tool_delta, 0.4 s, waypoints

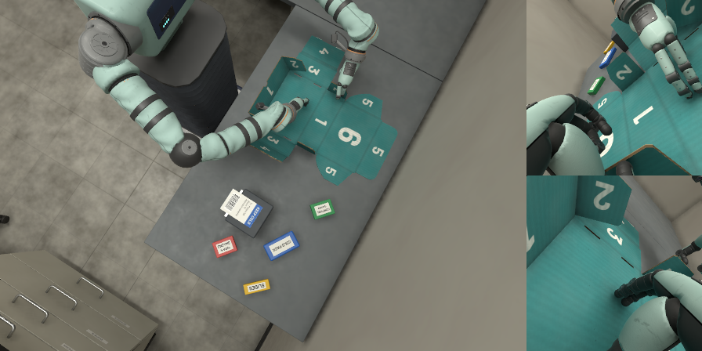R 103 1075 405, 4 100 2, 71 -4 70, 81, tips 12 -10 103, 17 90 104, 3 90 105. L 251 1020 460, -5 98 -19, 24 20 95, 22, tips 15 -17 89, 13 -66 92, 5 -37 63. Base. Camera 1888, 0 99 16, 100 0 0

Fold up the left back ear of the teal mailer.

R499499516503501500495t504506502i500500500m498506499 L509456552501501500502t501502501i500500500m500500501 B500500500
